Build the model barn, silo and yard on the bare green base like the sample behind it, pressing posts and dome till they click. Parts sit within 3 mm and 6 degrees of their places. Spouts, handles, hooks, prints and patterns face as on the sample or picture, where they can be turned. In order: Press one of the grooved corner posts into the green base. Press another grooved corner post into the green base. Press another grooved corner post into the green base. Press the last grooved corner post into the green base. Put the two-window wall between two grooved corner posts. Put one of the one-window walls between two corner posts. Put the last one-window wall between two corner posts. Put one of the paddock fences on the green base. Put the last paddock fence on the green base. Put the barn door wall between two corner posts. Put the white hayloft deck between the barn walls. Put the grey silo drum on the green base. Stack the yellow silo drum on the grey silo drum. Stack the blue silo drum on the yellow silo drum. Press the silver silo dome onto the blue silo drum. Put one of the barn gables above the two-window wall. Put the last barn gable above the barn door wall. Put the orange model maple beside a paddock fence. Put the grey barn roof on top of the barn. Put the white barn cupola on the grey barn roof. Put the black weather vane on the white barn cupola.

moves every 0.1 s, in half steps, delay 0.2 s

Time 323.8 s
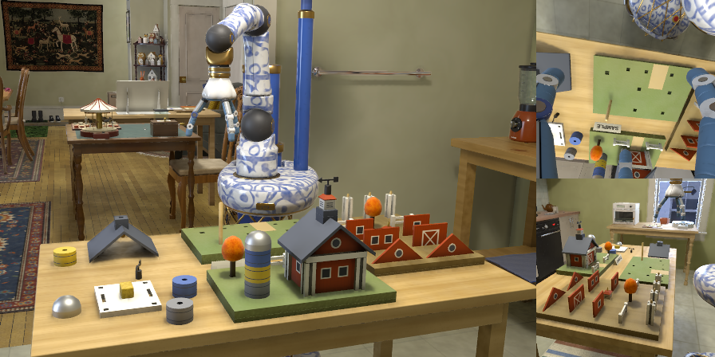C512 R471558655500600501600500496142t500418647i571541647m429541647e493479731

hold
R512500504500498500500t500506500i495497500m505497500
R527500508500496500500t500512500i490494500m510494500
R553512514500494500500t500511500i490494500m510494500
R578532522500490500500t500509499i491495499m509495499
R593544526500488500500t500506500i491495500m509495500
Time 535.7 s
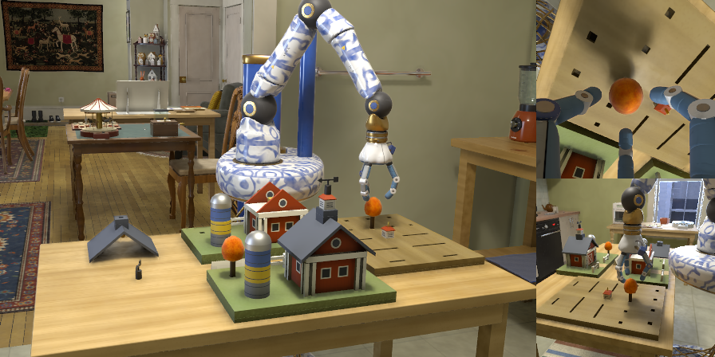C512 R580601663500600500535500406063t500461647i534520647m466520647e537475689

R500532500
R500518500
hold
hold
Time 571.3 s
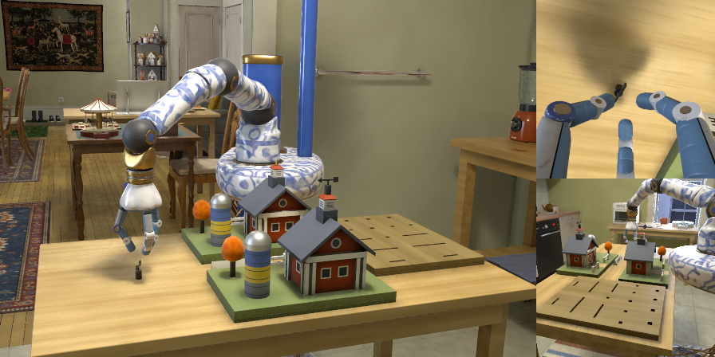C512 R434613571501600502600499502030t500477647i520511647m480511646e473520636

hold
R502498500500500502500
hold
R500502500
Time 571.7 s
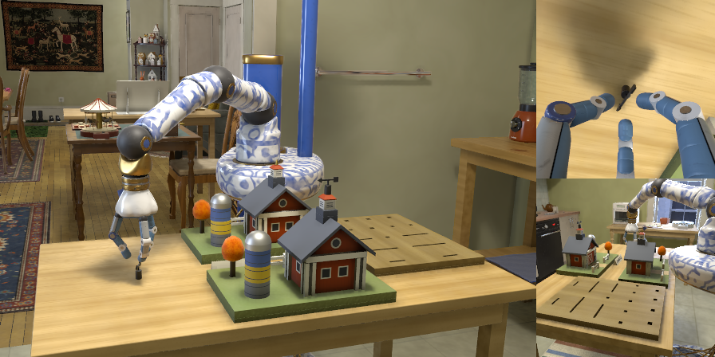C512 R433615570501600500600499504030t500477647i520511647m480511646e470524636

R500512500500506500500
R500524500500510500500
R500534500
R500538502
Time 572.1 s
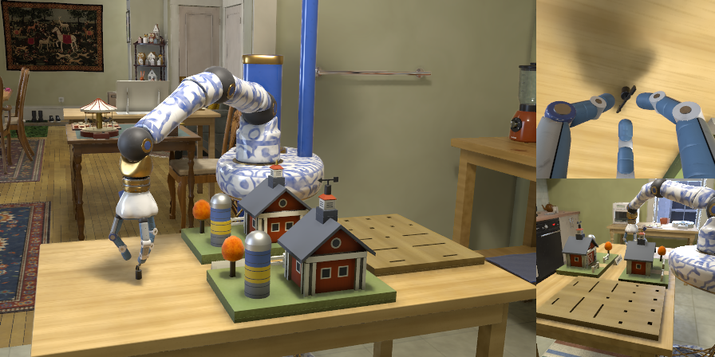C512 R433617570500600500600500502030t500477647i520511647m480511646e471525636

R500540502
R498534500
R500520500
hold
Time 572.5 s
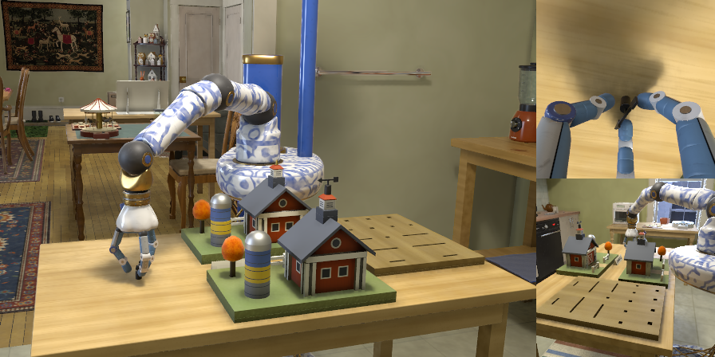C512 R432625570500600501600500500030t500477647i520511647m480511646e470529635

hold
hold
Rt500510500i492496500m508495500
Rt500511500i490495500m510495500
hold
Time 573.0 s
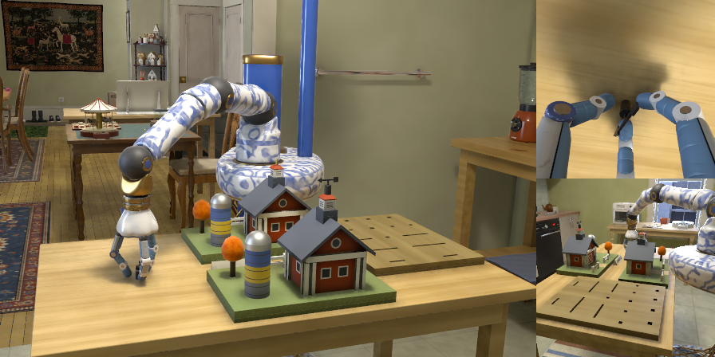C512 R432626570500600500600500500030t500477647i520511647m480511646e470531634

hold
Rt500502500i496498499m503498500
Rt500503500i494497498m505497499
Rt500504499i493496497m507495498
Rt500505498i491495496m509495497
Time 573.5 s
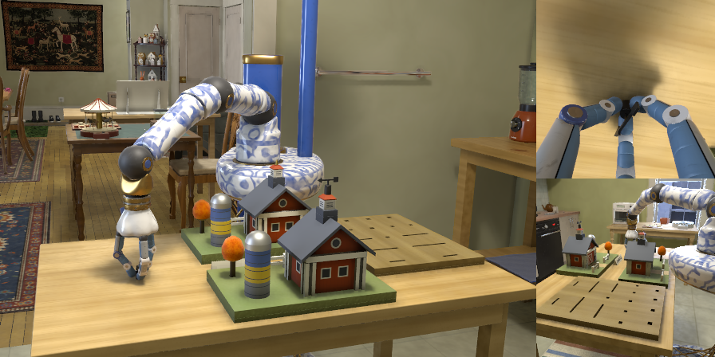C512 R432626570500600500600500500011t500487647i512507648m488507648e470531634

Rt500506497i490494495m510495495
Rt500506496i489494494m511495493
hold
hold
R500498500
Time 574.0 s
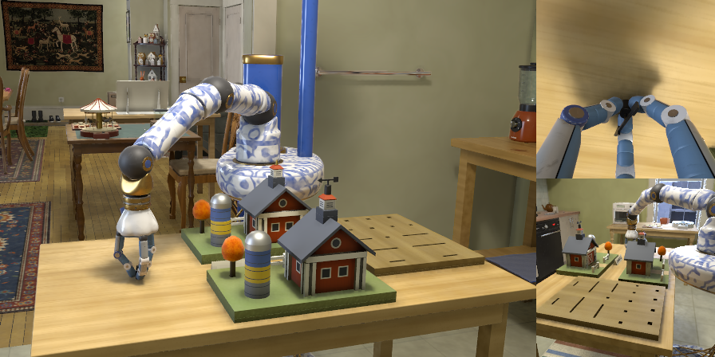C512 R432626570500600500600500500009t500488647i512506648m489506648e470531634

R500494500
R500490500
R502484502500502500500e510488499
R516468514500508500500
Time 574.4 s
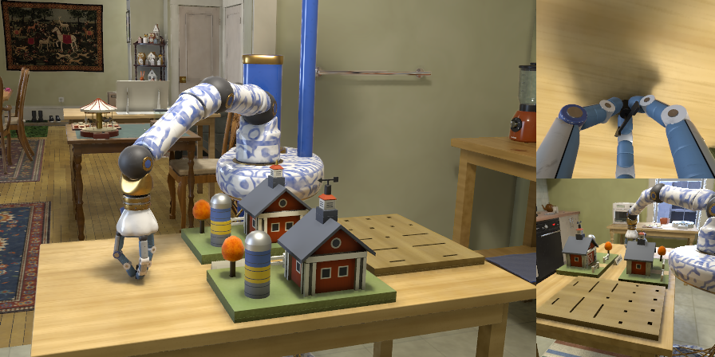C512 R432626570500600500600500500009t500487646i512506647m489506647e470531634

R534450529500516500500
R552436544500524500500
R565432554500528500500
R572430559500532500500
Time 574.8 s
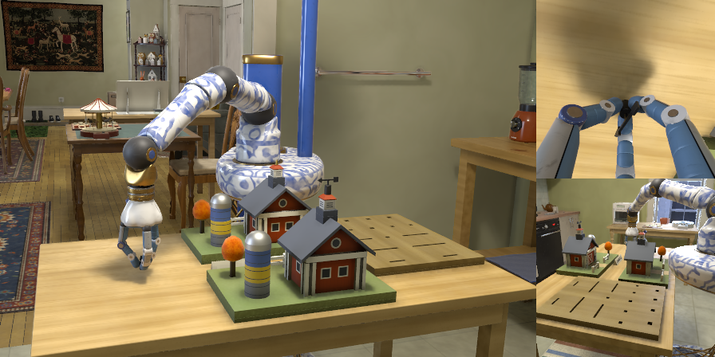C512 R436620573500600500600500494009t500487646i512506647m489506647e474522635

R572430559502532500500
R570430559502532500500
R570432559502532500500e565426552
R572430559502534498500
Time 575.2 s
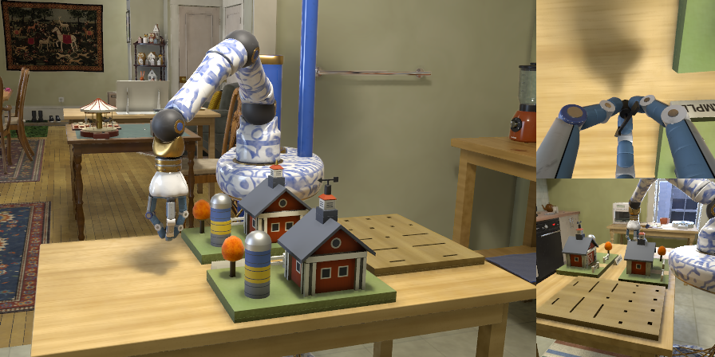C512 R450606584500600499596500473009t500487646i512506647m489506647e487500643

R572430557502534498500
R572432559502532498500
R572436561502532500500
R576438562502534500500
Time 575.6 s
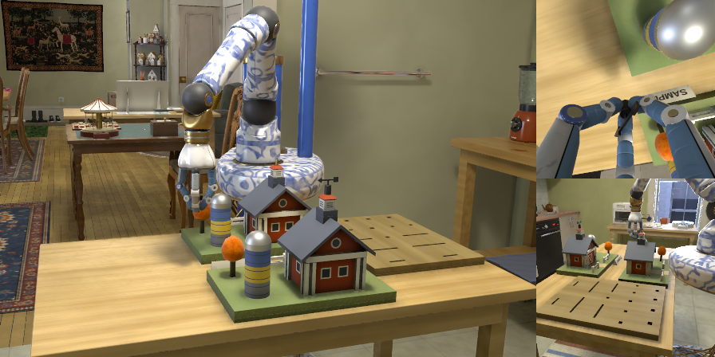C512 R465591596500600499587500451009t500487646i512506647m489506647e499484655

R578442562502536498500
R578444562502536498500
R577446564502536500500
R579448564502536500500
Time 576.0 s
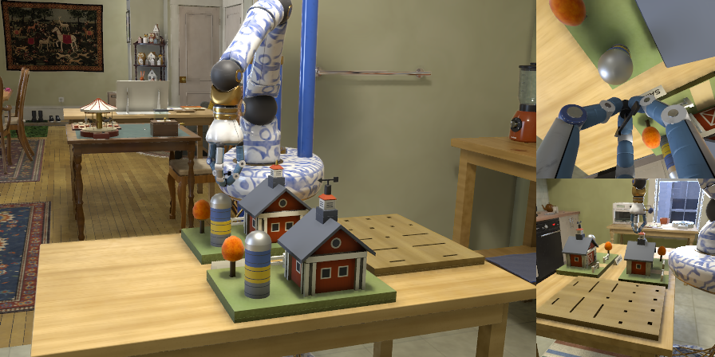C512 R480579609499600499573500432009t500487646i512506647m489506647e507472673

R581448565502536498500
R581450567502536498500
R577458564500534500500
R561482551500528500500
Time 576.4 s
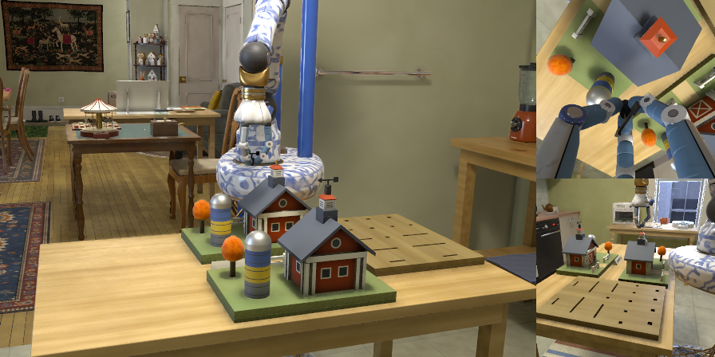C512 R496568622499600499553500415009t500487646i512506647m489506647e506464692

R543502535502520498500
R522508515502510498500
hold
hold
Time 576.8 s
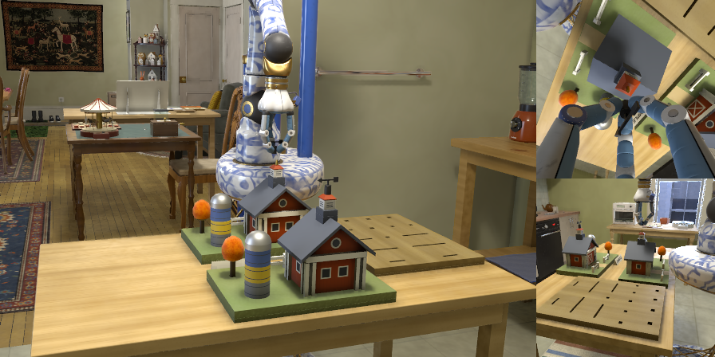C512 R509564633499600499535500406009t500487646i512506647m489506647e499462704

hold
R500510500501502496500
R500518500499502494500
R498522500
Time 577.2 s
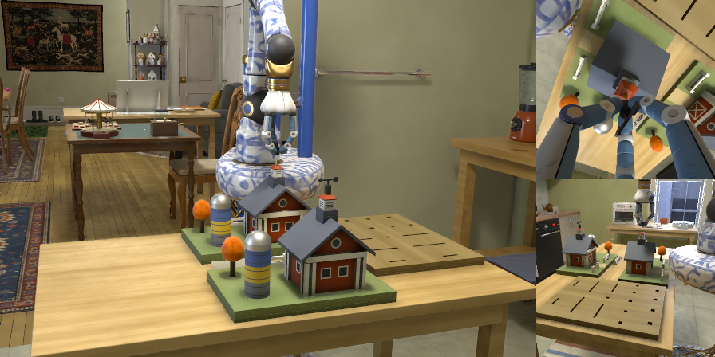C512 R510564634499600500534500406009t500487646i512506647m489506647e499462704

R498520500
R500514500
hold
hold
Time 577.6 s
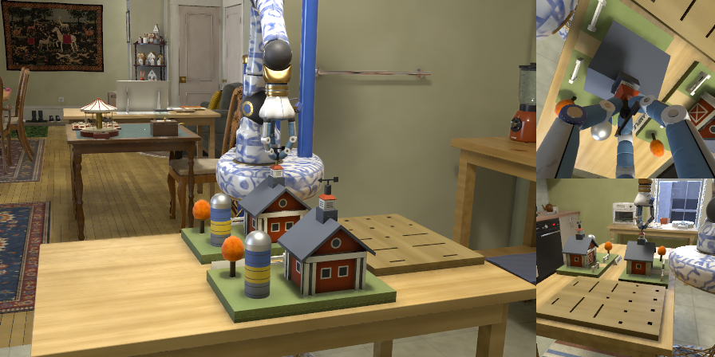C512 R510568634502600499533499406009t500487646i512506647m489506647e501462702

hold
R500504500
R500510500
R500514500
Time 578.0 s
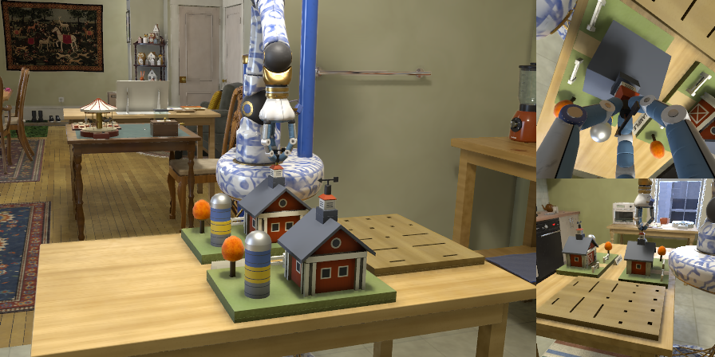C512 R510569634502600499533498406009t500487646i512506647m489506647e501462702

R500512500
R500508500
hold
hold
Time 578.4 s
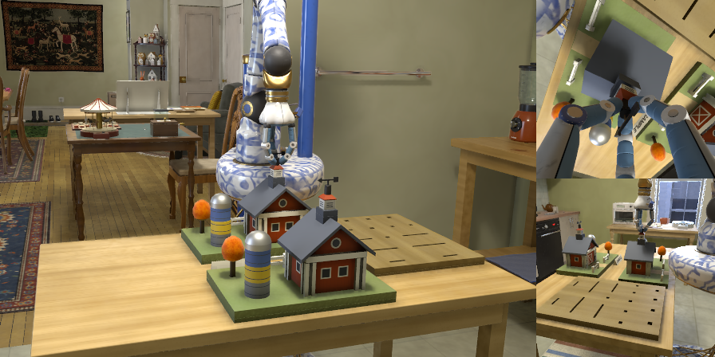C512 R510571634502600499533499406009t500488646i511505647m489506647e502462701

Rt500490500i508505500m492505500
Rt500485499i509505499m491505499
Rt500487497i509506498m491505498
Rt500493500i508505500m492505500
Rt500501501i503502501m497502501
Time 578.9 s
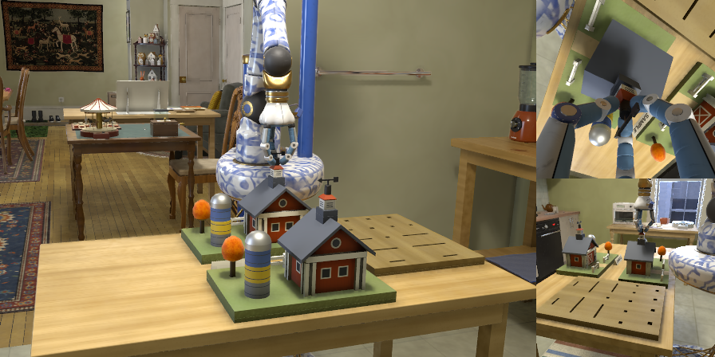C512 R510572634502600499533499406021t500480646i516508646m485508646e503462700

Rt500503502i500500501m500500501
Rt500504501i498499501m502499501
hold
hold
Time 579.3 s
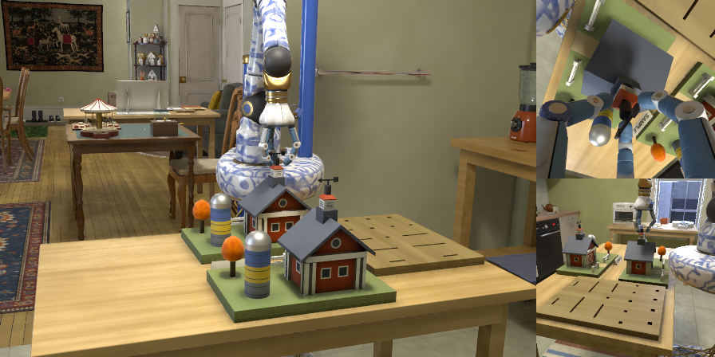C512 R510572634502600499533499406033t500475646i522512647m479512646e503462700

hold
hold
R500480500t500494500i504503499m495503500
R500460500t500489500i509506499m490506500
R500442502t500486500i512508500m488508500
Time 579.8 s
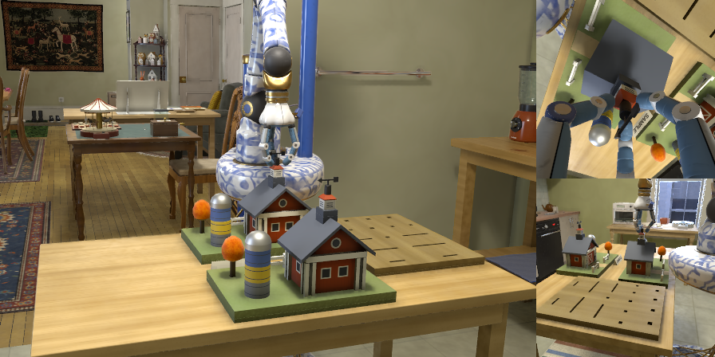C512 R510572634502600499533499406030t500477646i520511647m480511647e503462700

R500432502
R499426506m495503500
R499428510
R498440516
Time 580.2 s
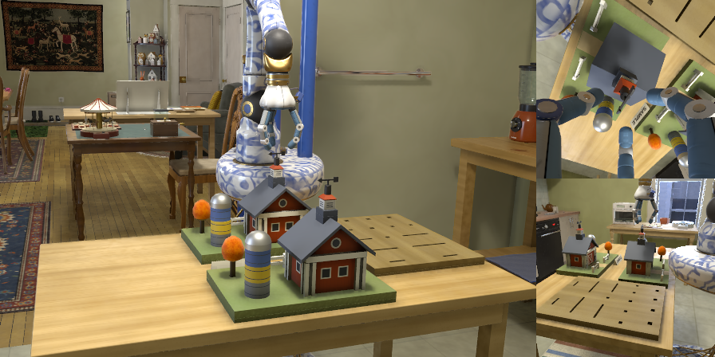C512 R510561634502600499533498406056t500464647i531518647m469518647e497461706

R497456520e462502525
R498476514
hold
hold
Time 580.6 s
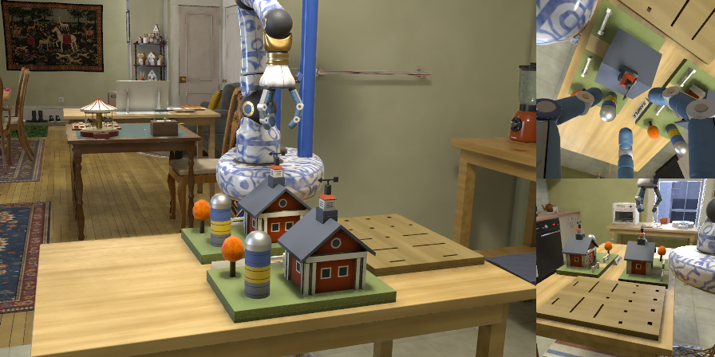C512 R510548637502600499533498406059t500462646i532519647m467519647e489462713

hold
hold
hold
hold
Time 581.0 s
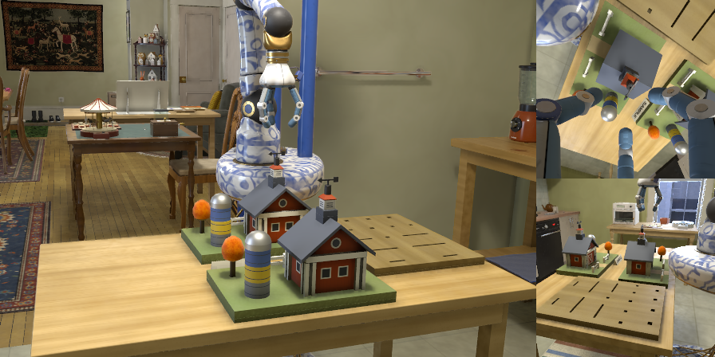C512 R510547637502600499533498406059t500462646i533519647m467519647e488462713

hold
hold
hold
hold
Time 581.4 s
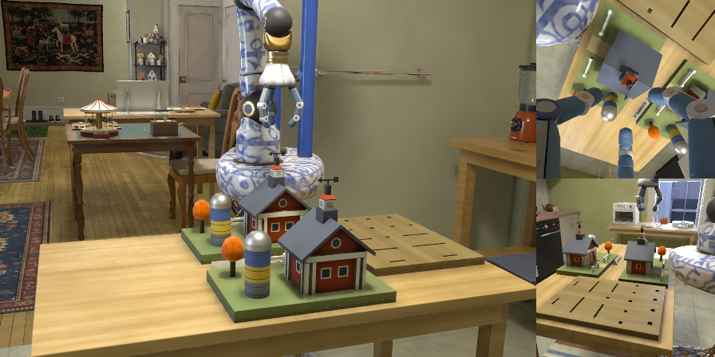C512 R510547637502600499533499406059t500462646i533519647m467519647e488462713

hold
hold
hold
hold
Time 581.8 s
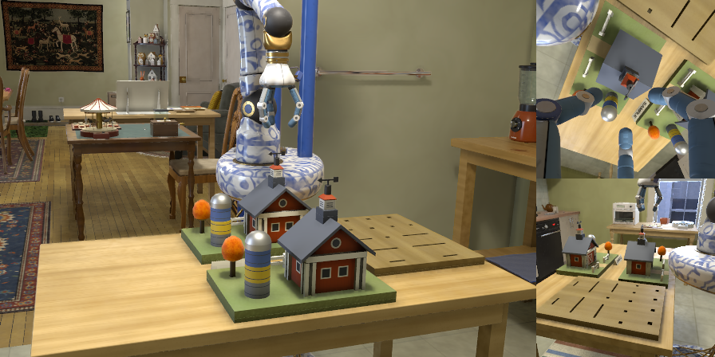C512 R510547637502600499533499406059t500462646i533519647m467519647e488462713

done
